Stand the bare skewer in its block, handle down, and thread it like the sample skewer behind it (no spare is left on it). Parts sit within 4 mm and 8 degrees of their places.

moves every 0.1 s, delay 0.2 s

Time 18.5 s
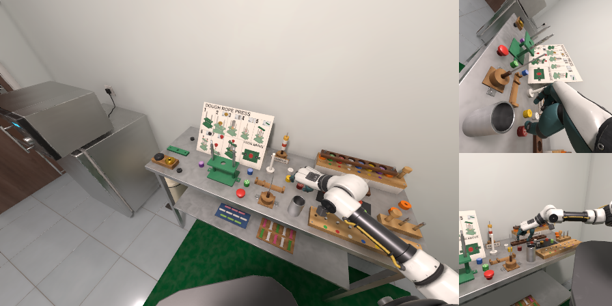C542 R576640357510592537429480567026t516518625i515575626m507543574r490540566l478539559e611599246

R555498509487515516500
R555499505486515516500
R556503501485516518500
R555506496484517520500
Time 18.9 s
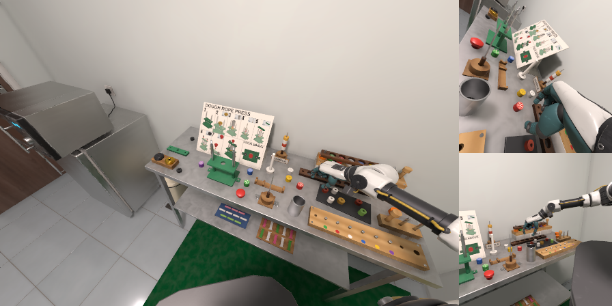C542 R598639360494598519448481584026t516518625i515575626m507543574r490540566l478539559e620576254

R549513491484517520500
R540518488484516519500
R525523487486514516500
R511524489489511512500
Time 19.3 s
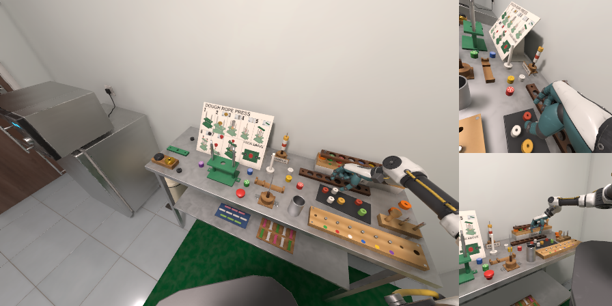C542 R619642358470595502473490596026t516518625i515575626m507543574r490540566l478539559e618580259

R500521493494507507500
R495516497497503503500
R494510498499501501500
R495506499
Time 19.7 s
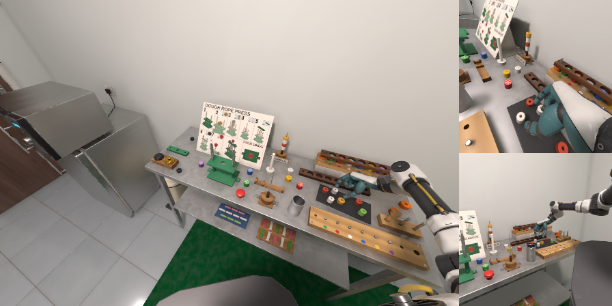C542 R623650354455589495487499599026t516518625i515575626m507543574r490540566l478539559e613588264

hold
hold
hold
R499500499
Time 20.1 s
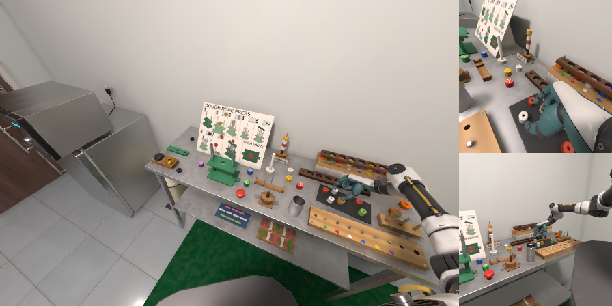C542 R621652354455589495487500599026t516518625i515575626m507543574r490540566l478539559e612590264

hold
R499500498
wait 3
R494508498t499503499i500498499
R489516498499500500500t500507499i501493499m500500499r500500499l501500499
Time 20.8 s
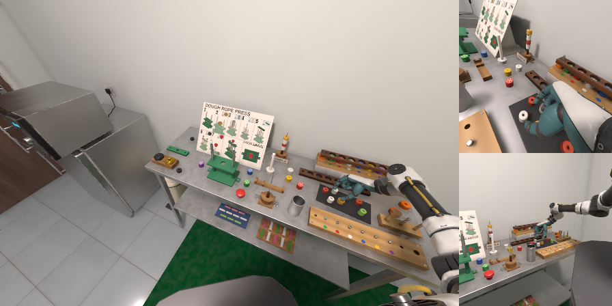C542 R622652354455589495487500599026t516518625i515575626m507543574r490540566l478539559e612590264

R487521497t500504500i500496500m499500500r500500501l501500500
R488519498t500503500i500498500m500500499r500500499
R491515498t499499500i499501500m500500501r500500501l500500501
R493511499t500499500
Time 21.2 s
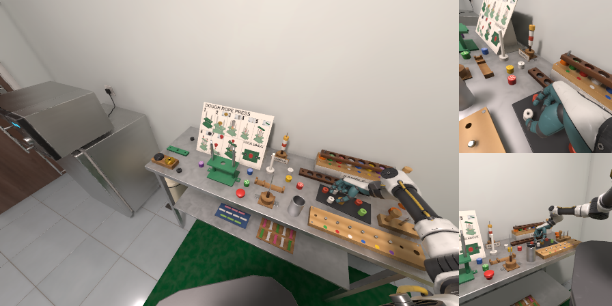C542 R618658353455589494487500599019t515523624i516570625m506543574r490540566l479539559e611593264

Rt500499500
R498502500
hold
hold
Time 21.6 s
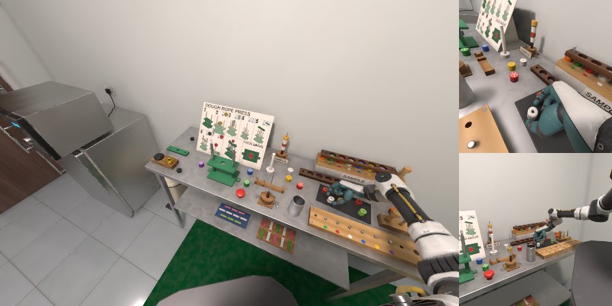C542 R616661353455589494487500599020t515523624i515571625m506543575r490540567l479539560e609596264

hold
R499501499t500505500i500496500
hold
R498501499i500496500
Rt500504500i500496500
Rt500504500i500496500
R499499499t500504500i500496500
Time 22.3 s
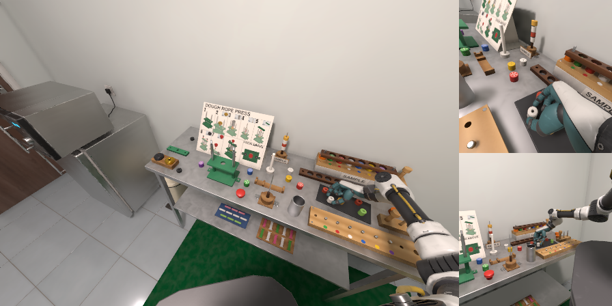C542 R616662353455589494487500599013t515527624i515568625m506543575r490540567l479539560e609596264

R499493499t500504500i500496500
R499484500t500502499i500497499m500500499r500500499
R496471500500499500500t500506498i501493498m500500497r500500497l500500498
R491463499500498500500t500507498i501492498l501500497
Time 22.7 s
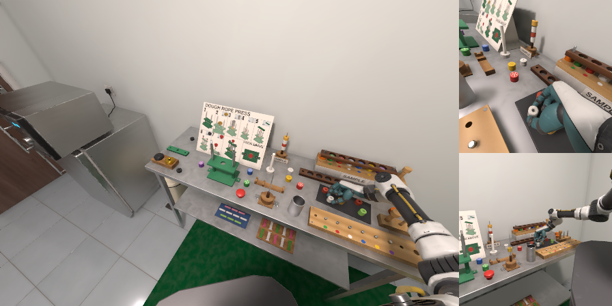C542 R616661353455589494487501599009t515530625i515565626m506543575r490540567l479539560e609595263

R480459500500496500500t500508498m500500497r500500497
R467460501500494500500t501508498m500500497r500500497l501501497
R456465501500493500500t501509498i501493498m500500497r500500497
R451471502500493500500t501508498m500500497r500500497l500500498
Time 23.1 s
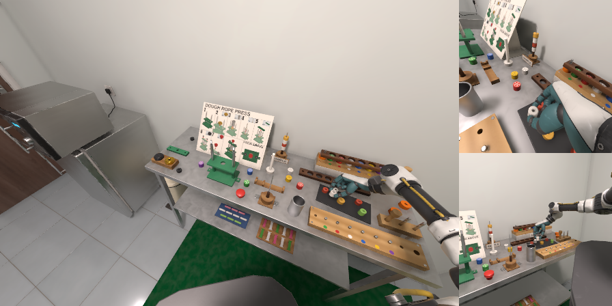C542 R613648353455589493485500599007t515531624i515563625m506543572r490540563l479539557e616585259

R449475503500494501500m500500497r500500497l500500498
R449477504500494501500
R448478504500494500500m500500497r500501497l500501498
R447480504500494500500
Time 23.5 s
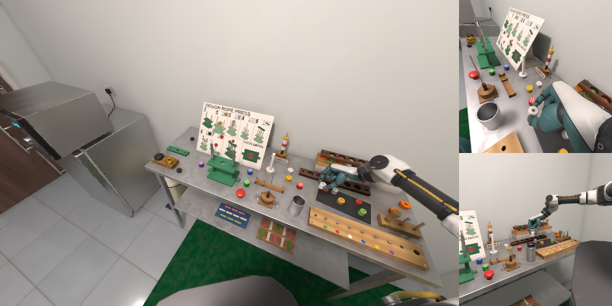C542 R595635354456589489476500597006t515532624i515563625m507543568r490540560l479540554e620576258

R447479505500495500500
R447479506500495501500m500501498r499501499l500501499
R449479506500495501500
R452480505500495500500
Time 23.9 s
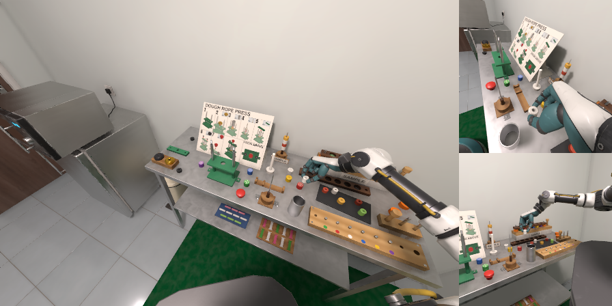C542 R575627355457589485468501595005t515533624i515563625m507543565r490541557l479541552e616585260

R459482504m500501499r500501499
R468485503501498500500
R477489502500498500500
R484492501
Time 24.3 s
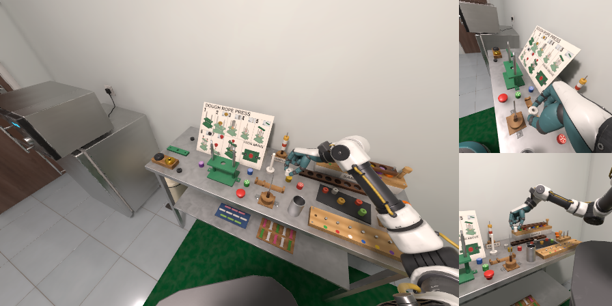C542 R557618357458589483463501593006t515533624i515562625m507545563r490542556l478542551e604600268

R490495500500499500500
R493497500
hold
hold
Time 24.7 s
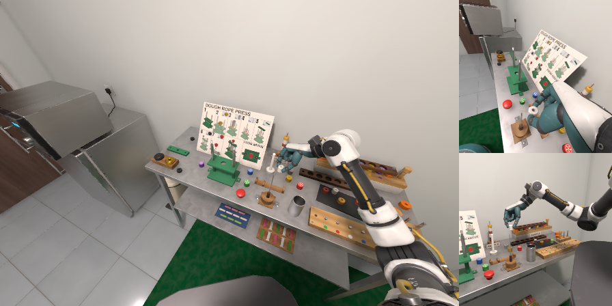C542 R550614358458589482461500592006t515533624i515562625m507545563r490542556l478542551e598605273

hold
R494501497
R489502494
R486503492
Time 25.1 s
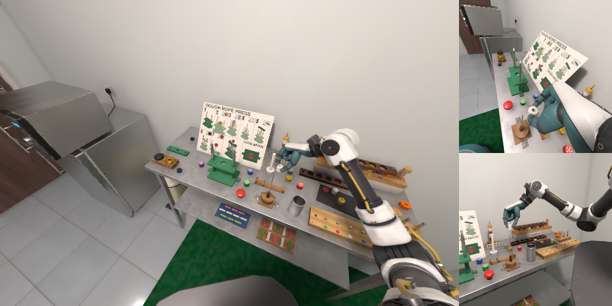C542 R549614358458589482461500592006t515533624i515562625m507545563r490542556l478542551e597606273

R487504492
R491505494
R495507497
R497509499
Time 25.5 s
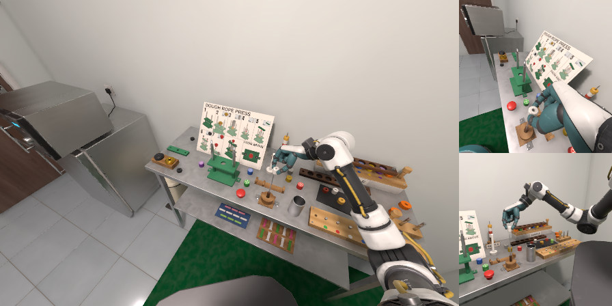C542 R545615356458589482461500592006t515533624i515562625m507545563r490542556l478542551e595608272

R499512500
R499517500
R499523499
R498529499
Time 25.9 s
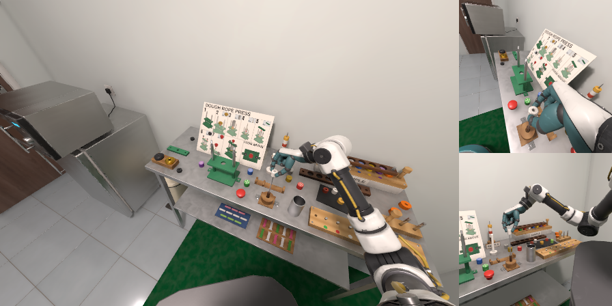C542 R544619355458589482461500592006t515533624i515562625m507545563r490542556l478542551e593610271

R499533499
R499536500
R500537500
R499535499
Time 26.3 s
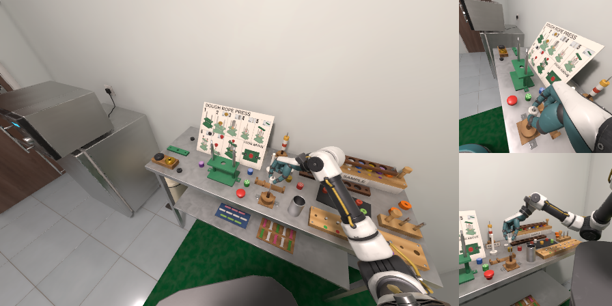C542 R544630355458589482461500592006t515533624i515562625m507545563r490542556l478542551e590615268

R499531499
R499525499
R499519500
R500511500
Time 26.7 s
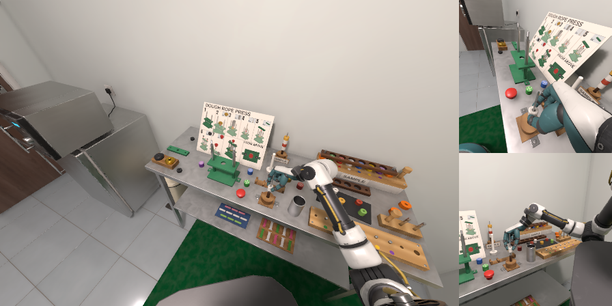C542 R544643355458589482461500592006t515533624i515562625m507545563r490542556l478542551e585619265

R499505500
hold
hold
R499500499
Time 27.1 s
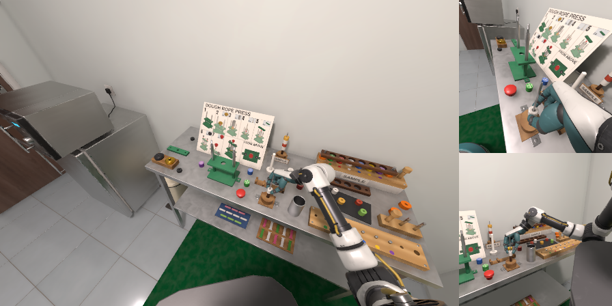C542 R544647355458589482461500592006t515533624i515562625m507545563r490542556l478542551e583621264

Rt501503499i501496499
R499501499t501500500i500499500
Rt500498500i500502500
Rt500496500i500504500
R502498501t500489500i500511500m500500502r500499502l500499502
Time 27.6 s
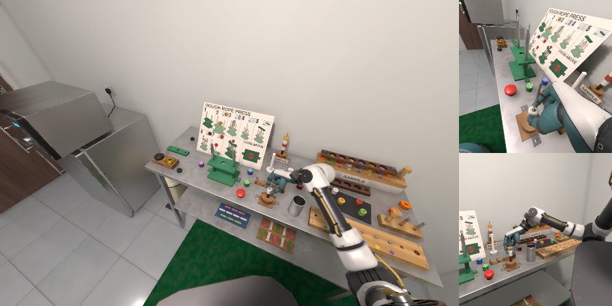C542 R544647355458589482461500592007t516532624i516563625m507545563r490542556l478542551e583621264

R508493504t500488500i500511500m500499506r500497503l500498504
R515487506r500499506l500499503
R521483508500501500500m500500506r500499504l501498503
R530483509500503500500m499500505l501498503
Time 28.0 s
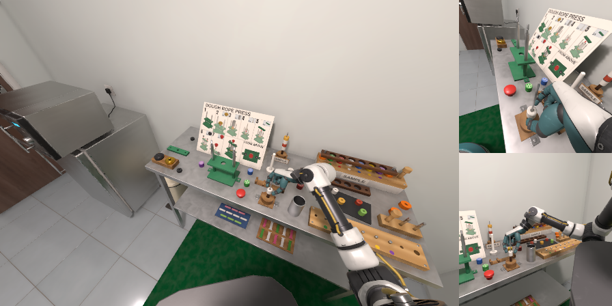C542 R546646356458589482461500592022t516522624i515573625m507545565r490541558l478540553e585620264

R541486509500506500500m499499505r500500502l501499503
R550491508500509500500m500499503r500500502
R556497506500510500500r500500502
R557501505500510500500r500500502l500500501
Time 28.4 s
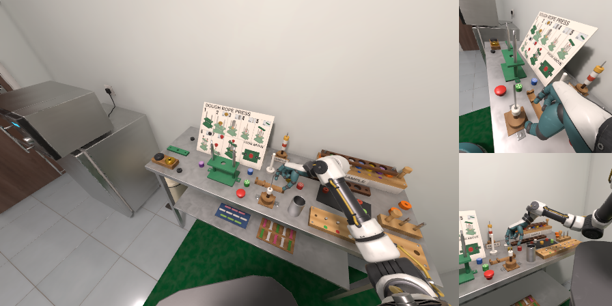C542 R557640359458589484464500593027t515518624i515576625m506544573r490540563l479538557e595612266

R558503504500510500500r500500502
R558505503500510500500l500501501
R558505503501510500500
R558505503501510499500
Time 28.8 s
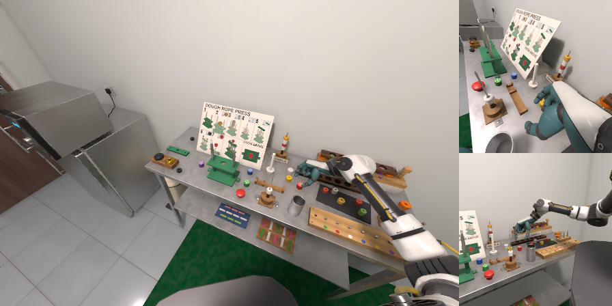C542 R580639362455589489477500597027t515518624i515576625m506543574r490540565l478538559e607599263

R558506502500510499500
R556507503500510499500
R555510503500511500500
R546515503500510500500
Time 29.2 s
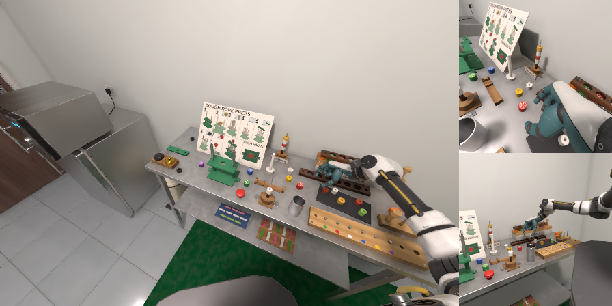C542 R603641364455589496491500600027t515518624i515576625m506543574r490540566l478539559e612591263

R531521503500509500500
R514523503500507499500
R501520501
R495514500500502499500
